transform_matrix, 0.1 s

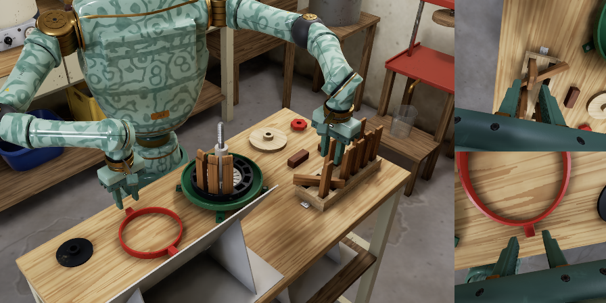R 455 -181 58, 0 0 -100, 35 -94 0, 38. L 622 319 173, -1 2 -100, -94 -35 1, 30. Base. Camera 1391 -283 921, -73 30 -61, 39 92 -1
right matrix: 0.937 0.349 0.003 0.455 0.349 -0.937 -0.001 -0.181 0.003 0.002 -1.000 0.058; gripper: 0.038
left matrix: 0.350 -0.937 -0.013 0.622 -0.936 -0.350 0.019 0.319 -0.023 0.005 -1.000 0.173; gripper: 0.030
base: 0.000 0.000 0.000

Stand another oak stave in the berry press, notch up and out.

right matrix: 0.937 0.349 0.003 0.455 0.349 -0.937 -0.001 -0.181 0.002 0.002 -1.000 0.058
left matrix: 0.352 -0.936 -0.002 0.621 -0.936 -0.352 0.001 0.319 -0.002 0.001 -1.000 0.154
